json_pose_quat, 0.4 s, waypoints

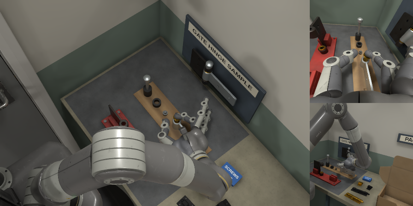R 491 -11 93, 22 89 -40, 97 -20 10, 20, tips 0 -23 176, 30 124 157, 0 20 178, -30 124 158. Camera 157 -364 1227, 26 35 -90, 79 -61 -1
{"arm": {"position": [0.491, -0.011, 0.093], "rotation": [0.312, -0.629, -0.551, -0.451], "gripper": 0.020, "thumb": [0.000, -0.023, 0.176], "index": [0.030, 0.124, 0.157], "middle": [0.000, 0.020, 0.178], "ring": [-0.030, 0.124, 0.158]}}

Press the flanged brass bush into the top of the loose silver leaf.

{"arm": {"position": [0.491, -0.009, 0.076], "rotation": [0.311, -0.631, -0.552, -0.448], "ring": [-0.030, 0.125, 0.157]}}
